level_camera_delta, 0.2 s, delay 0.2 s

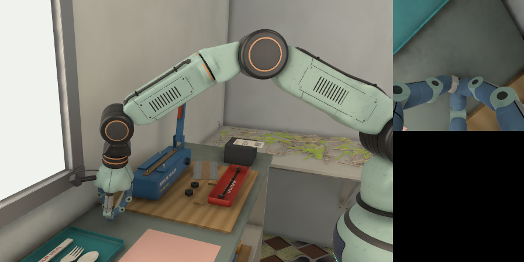R -203 425 736, -13 98 17, 2 -17 99, 2, tips 0 -16 145, 5 2 146, -5 2 146. Base. Camera 456, 1 27 96, 100 -3 0

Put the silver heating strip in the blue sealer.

R500488499501500500535t500527482i466480465m535480464 B500500500
